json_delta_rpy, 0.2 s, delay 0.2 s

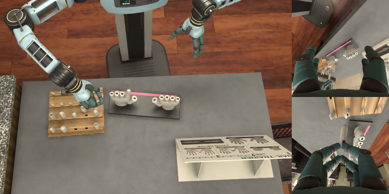R 520 -230 221, 22 43 -87, -97 22 -14, 0, tips 18 -7 130, 19 9 130, -19 4 130, -19 -5 130. L 343 173 276, 15 -22 -96, 81 58 0, 112, tips 19 66 131, 19 -66 131, -19 -66 131, -19 66 131. Base. Camera 994 -103 1445, -35 6 -93, 16 99 0

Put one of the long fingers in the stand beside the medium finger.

{"right": {"position": {"x": -12.8, "y": 33.4, "z": 3.4}, "rotation": {"roll": 0.1, "pitch": 0.2, "yaw": -1.5}}, "left": {"position": {"x": 0.2, "y": 0.4, "z": -0.1}}}
